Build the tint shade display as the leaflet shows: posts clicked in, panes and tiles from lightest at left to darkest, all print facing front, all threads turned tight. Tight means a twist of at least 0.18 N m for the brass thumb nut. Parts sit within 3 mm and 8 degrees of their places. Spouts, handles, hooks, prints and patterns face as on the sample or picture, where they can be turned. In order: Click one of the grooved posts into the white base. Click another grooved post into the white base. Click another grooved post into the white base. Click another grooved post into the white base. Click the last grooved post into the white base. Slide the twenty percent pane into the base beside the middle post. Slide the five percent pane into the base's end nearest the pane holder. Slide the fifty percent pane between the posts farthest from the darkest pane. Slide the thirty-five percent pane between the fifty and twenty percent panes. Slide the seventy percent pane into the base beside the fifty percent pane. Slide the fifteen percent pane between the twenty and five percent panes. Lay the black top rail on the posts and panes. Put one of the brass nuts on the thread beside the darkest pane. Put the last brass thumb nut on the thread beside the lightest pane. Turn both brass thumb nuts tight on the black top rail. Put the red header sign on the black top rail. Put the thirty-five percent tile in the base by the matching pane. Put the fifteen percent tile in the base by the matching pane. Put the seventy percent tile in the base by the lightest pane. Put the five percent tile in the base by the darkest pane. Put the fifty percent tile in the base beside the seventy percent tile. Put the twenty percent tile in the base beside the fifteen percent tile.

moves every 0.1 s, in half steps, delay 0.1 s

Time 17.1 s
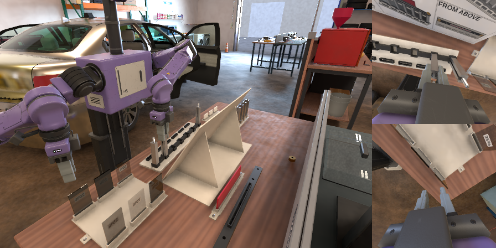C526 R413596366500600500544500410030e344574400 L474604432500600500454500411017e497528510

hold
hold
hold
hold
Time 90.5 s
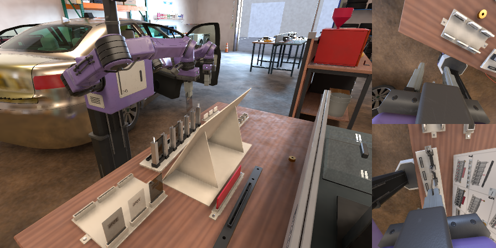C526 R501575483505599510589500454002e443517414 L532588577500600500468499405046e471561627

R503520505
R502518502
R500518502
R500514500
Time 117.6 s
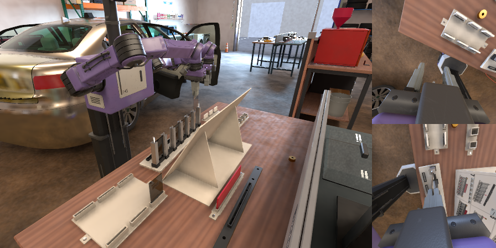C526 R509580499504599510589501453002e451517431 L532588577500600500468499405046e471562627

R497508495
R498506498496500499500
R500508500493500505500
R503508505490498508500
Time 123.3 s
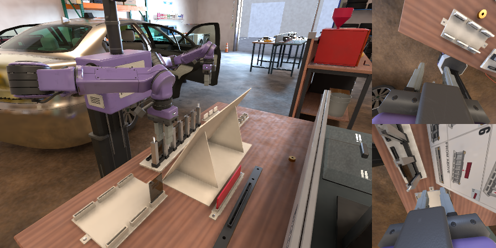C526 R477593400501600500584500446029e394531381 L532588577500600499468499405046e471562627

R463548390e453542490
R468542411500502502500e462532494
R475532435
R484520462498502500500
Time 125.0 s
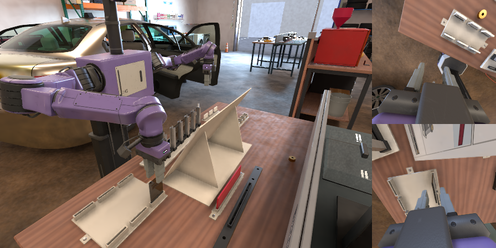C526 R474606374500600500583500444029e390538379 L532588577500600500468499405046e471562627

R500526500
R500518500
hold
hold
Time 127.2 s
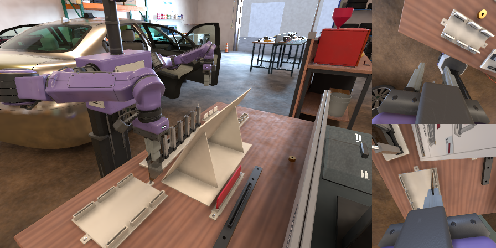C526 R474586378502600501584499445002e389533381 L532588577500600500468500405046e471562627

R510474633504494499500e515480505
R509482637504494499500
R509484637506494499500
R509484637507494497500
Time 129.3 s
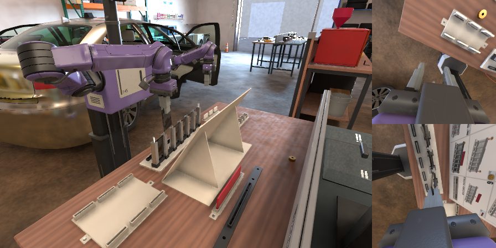C526 R477577438505599510589500454002e404519387 L532588577500600500468499405046e471561627

R500516502
R500512498
R499508496
R499506496
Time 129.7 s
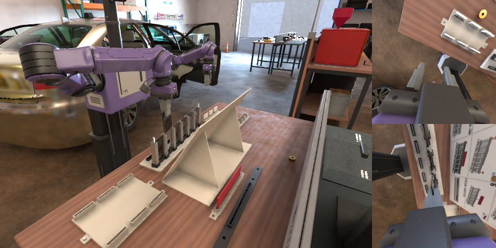C526 R478580438505599510589500454002e405520387 L532588577500600500468499405046e471561627

R498506500496500501500
R500506502493500503500
R503510505489500506500
R505512507486500507500
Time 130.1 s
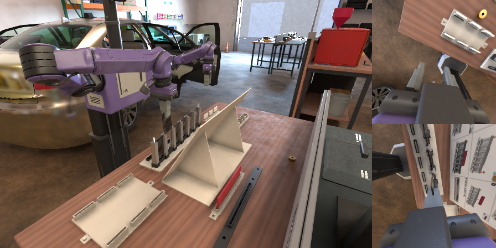C526 R477581438504600508589500454002e405520387 L532588577500600500468499405046e471561627

R505514507486500507500e533490515
R504512509
R503508507493500503500
R502504502
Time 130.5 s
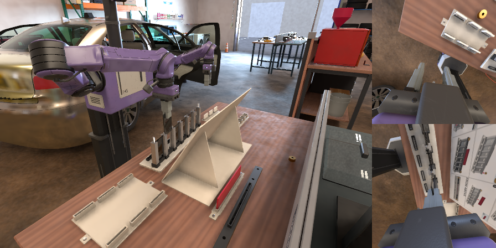C526 R478583439500600501589500454002e411518389 L532588577500600500468499405046e471562627

hold
hold
R500510500
R500522500
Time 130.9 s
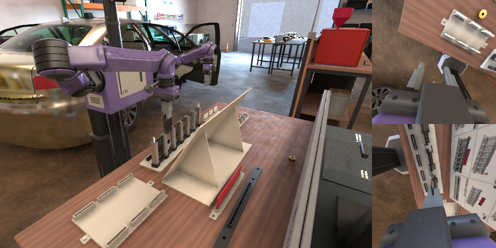C526 R478584440500600500589500454002e412518390 L532588577500600500468499405046e471562627

R500544500
R500562500
R502574500
R502576500e517538489
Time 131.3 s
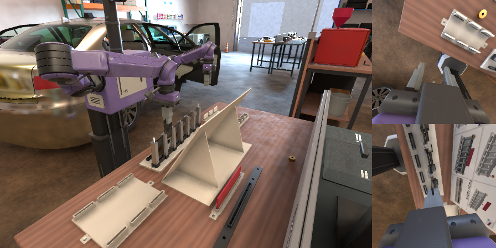C526 R478591440500600500589500454002e413520389 L532588577500600500468499405046e471562627

R500568500
R500556500
R500542500
R500530500
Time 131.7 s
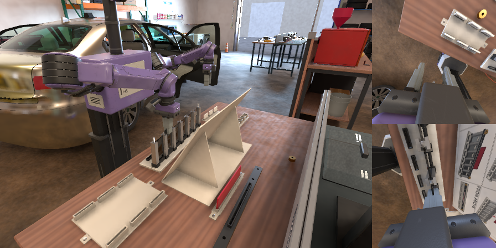C526 R478603440500600500589500454002e416526388 L532588577500600500468499405046e471562627

R500518498
hold
hold
R500502500
hold
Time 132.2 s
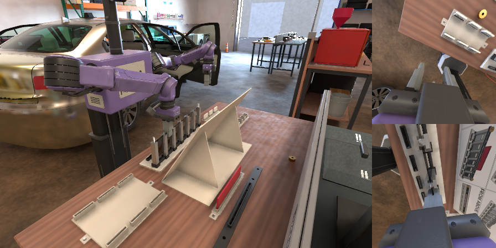C526 R478605440500600500589500454002e416527388 L532588577500600500468499405046e471562627

hold
R500502500500500500527
hold
hold
R500500500
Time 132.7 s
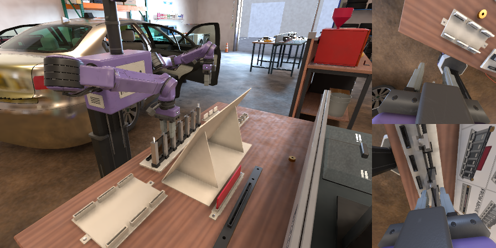C526 R478605440500600500589500454029e416527388 L532588577500600500468499405046e471562627

R500494500
R500482500
R499460496
R496434489
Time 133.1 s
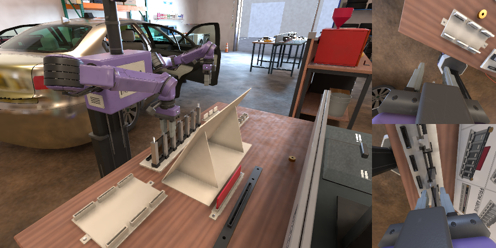C526 R478603440500600500589500454029e416526388 L532588577500600500468499405046e471562627

R487418466502500500505e451480489
R475414437502498498500
R463426406505498497510
R456446384505496497500
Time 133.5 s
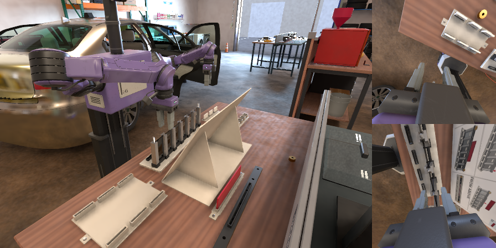C526 R476589432501600501589500455044e405523385 L532588577500600499468499405046e471561627

R452468373505496497507
R451484369504496499500e394550479
R454496373504496499500e405552486
R456500384e420550491
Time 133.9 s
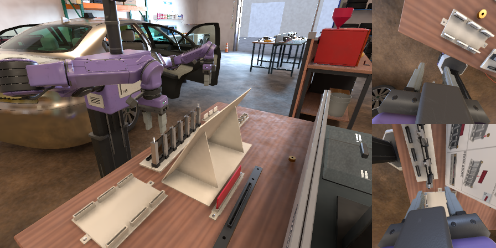C526 R468585411503600505590499457051e387530381 L532588577500600499468499405046e471562627

R462502404502498500500
R473502429502498500500
R483502455
hold
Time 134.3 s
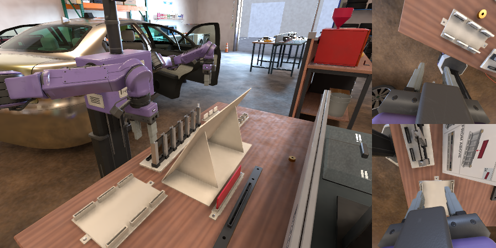C526 R463585398503600507591500458051e379535381 L532588577500600500468499405046e471561627

hold
hold
hold
hold
B504500498
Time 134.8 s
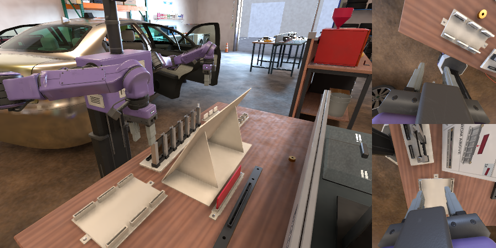C526 R463585396503600507591500458051e378536381 L532588577500600500468499405046e471561627

B514500491
B529499480
R505504495 L508502493502500500500 B543499470
B555498464
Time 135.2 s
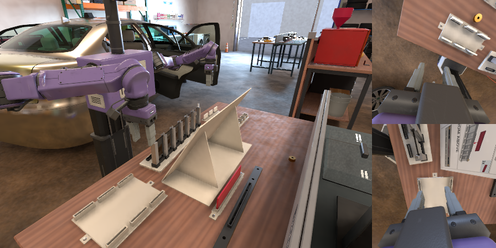C526 R463584393503600506590499456051e380536379 L537588572500600499465499406046e478561623

B561498461
B562498459
B558498462
B550498466
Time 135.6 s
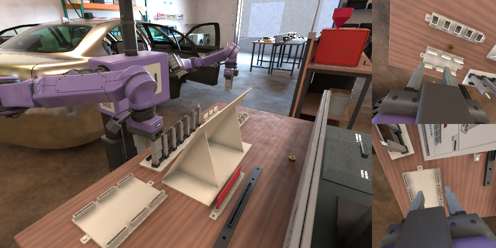C526 R472586371504600506584500445051e386536367 L567588540500600500454500411046e517561596

B539499474
B524499486
R497498505 L494498507
hold
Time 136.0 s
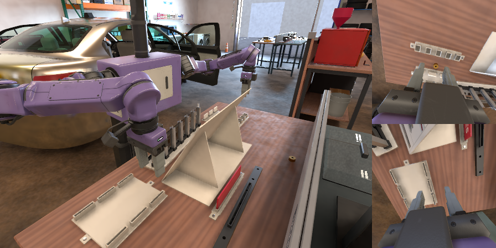C526 R475586359504600506580501440051e388536363 L581588521499600501449500414046e531561584

hold
hold
hold
hold
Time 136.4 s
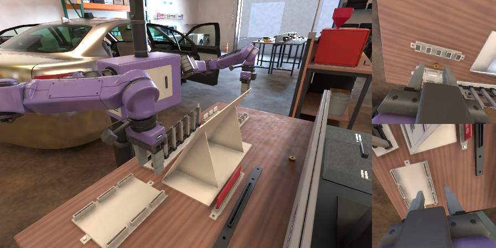C526 R474585361504600506580500440051e388536363 L579588524500600500449500414046e531561585

R500500498
hold
hold
hold
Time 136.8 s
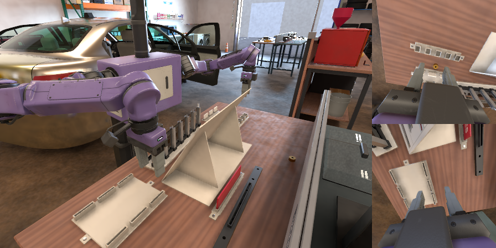C526 R474585361504600506580500440051e388536363 L580588523500600500449500414046e531561585

hold
hold
hold
R507502495 L504502493
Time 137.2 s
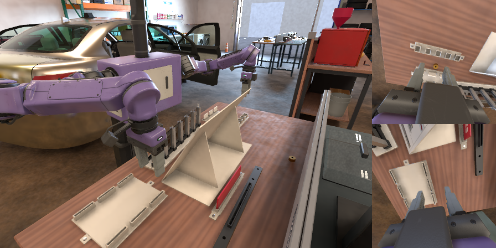C526 R474585360504600506580500440051e388536363 L580588523500600500449500414046e531561585

R519508490 L511504478498502498500
R540518474500498500500 L522510454497504497500
R561528462502496498500 L532516429495508495500
R582536450 L541522405493512492500
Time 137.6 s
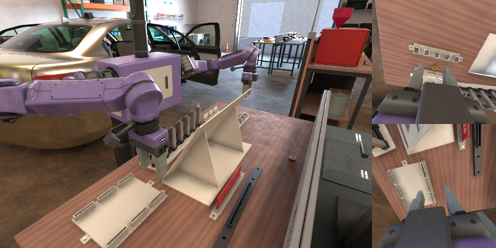C526 R477586359504600506580500440051e391535362 L581589520501600500448500415046e533560584

R598542444503496497500 L549526388491514492500
R607548439503496495500e608502483 L553528377490514490500
R611552440503494495500e613512488 L554530373490514488500
R612560446503496495500e616526492 L555530371490514488500
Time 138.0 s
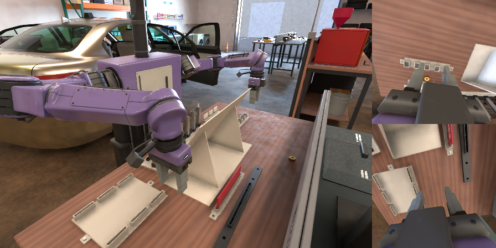C526 R491593351505600508581501442051e406533359 L589593504504600496442499418046e544552576

R610566456503496495500 L555530371488514487500
R608576472503496497500 L554530373488514489500
R605582486503494497500 L556530373488514489500
R596582500503496497500 L552532372488514489500
